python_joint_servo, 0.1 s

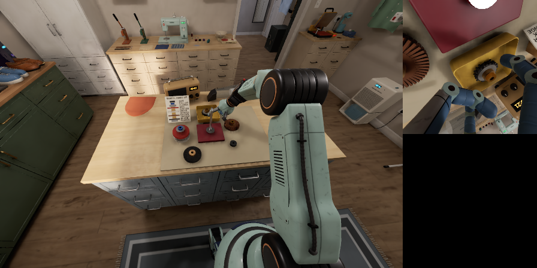R joints 5 42 81 39 35 -76, 669 28 77, 37 32 -87, 65 58 49, 82, tips 0 27 100, 52 29 147, -51 30 147. Torso joints 300. Base. Head -6 51. Camera 46 201 667, 62 -7 -78, -11 -99 0
arm.servo_j([0.090, 0.740, 1.418, 0.683, 0.616, -1.330])
arm.gripper.move(0.082)
arm.move_thumb(0.000, 0.027, 0.100)
arm.move_index(0.052, 0.029, 0.147)
arm.move_middle(-0.051, 0.030, 0.147)
torso.move(0.300)
base.move(0.000, 0.000, 0.000)
head.move(-0.109, 0.892)

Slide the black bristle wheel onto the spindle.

arm.servo_j([0.157, 0.666, 1.569, 0.771, 0.656, -1.581])
arm.move_thumb(0.000, 0.028, 0.101)
arm.move_middle(-0.051, 0.030, 0.146)
